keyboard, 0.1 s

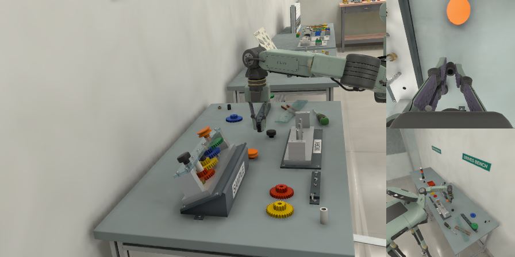R 189 479 1382, 0 100 0, -95 0 31, 16. Base. Camera 568, -4 32 95, 99 11 0

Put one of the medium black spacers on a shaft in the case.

> d13 r14 x6
